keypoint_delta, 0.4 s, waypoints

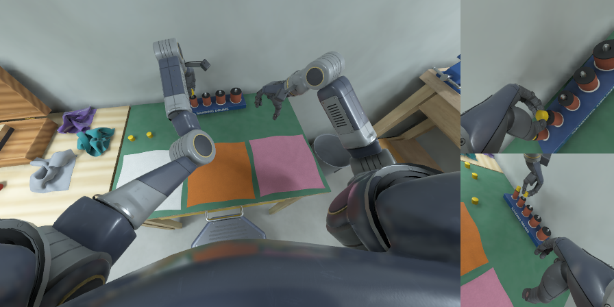R 139 432 431, 0 100 0, -61 0 79, 70, tips 15 4 125, 24 89 125, 6 89 125, -10 40 66, -22 39 59. L -178 461 578, -9 99 -4, -4 -4 -100, 12, tips 16 -33 124, 25 -61 125, 8 -59 125, -10 -43 56, -22 -41 51. Base. Head -8 61. Camera 1394, 0 87 49, 100 0 0

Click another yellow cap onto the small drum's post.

R500500500502499496497501503t499499500i500500500r500500500l500500500 L507505503487498506485498482t504465483i496519492m498517491r499501501l501501501 B501500500
